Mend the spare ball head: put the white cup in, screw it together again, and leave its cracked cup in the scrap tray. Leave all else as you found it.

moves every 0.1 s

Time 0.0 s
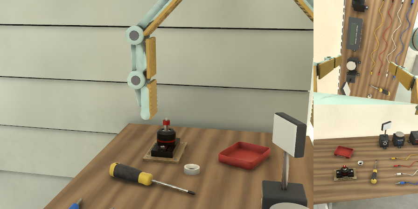C514 R523533359500600500402500521176e439365352

R500500500500500500460
R499500504500502500460
R496500509500506500460
R492500519500513500460
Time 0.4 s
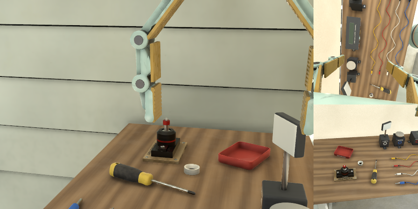C514 R522533361500600500404500528155e439365353

R489500530500520500460
R486500540500526500460
R484501545500529500460
R482503547501531500460
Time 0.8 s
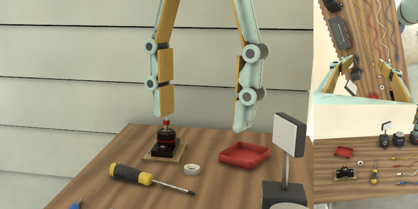C514 R516533376501600499419501559104e435364361

R482507547502532500460
R483510547502532501470
R484514546502531501500
R484518545502531501500
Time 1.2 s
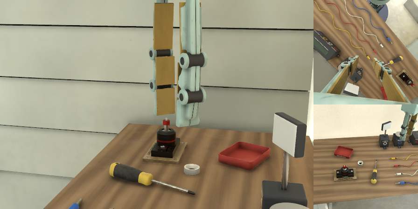C514 R508538399501600498461502592060e434365371

R483520544502532500500
R484521544502532500500
R484520545502531500500
R484520544502531501500
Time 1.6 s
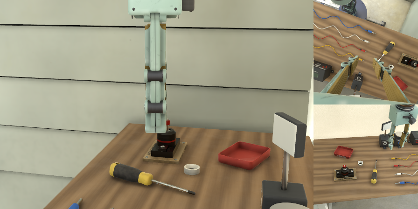C514 R502546415501600498502502600060e436369383

R484521544503530500500
R484523543503527500500
R485524541502521500500
R487525538502513501500
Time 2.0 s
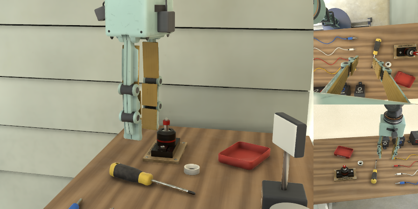C514 R494557436500600498544502590060e439374397

R488526534502507501500
R489526530
R490525527
R492522523
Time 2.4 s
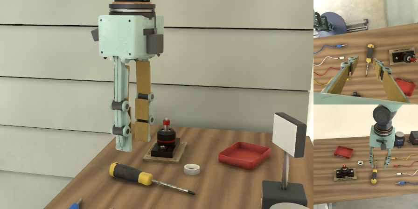C514 R490566447500600498547502588060e442381409

R494517517
R496511512
R498506506
hold
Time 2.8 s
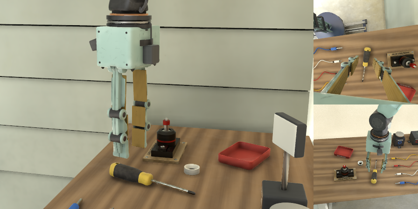C514 R487572453500600499547501588060e444385415

hold
hold
R500500501
hold
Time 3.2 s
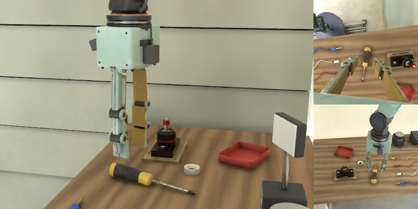C514 R487572453500600500547500588060e444385414

hold
R500503500
R500508501
R500517502501501499500
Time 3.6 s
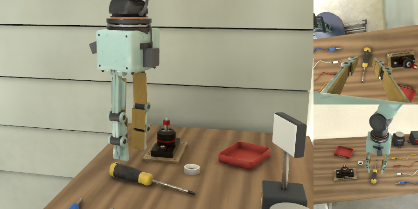C514 R487573453499600500547501588060e445386415

R499525502
R498529501
R499527501500500500500
R500520500
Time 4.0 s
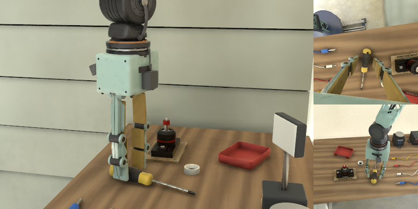C514 R487586454500600500548500588060e450393421

R500512500
R500505500
hold
R500500500
R499500500500500500466
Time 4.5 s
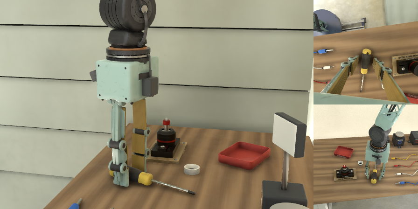C514 R487588454500600500548500588060e452395422

hold
R500500500
hold
hold
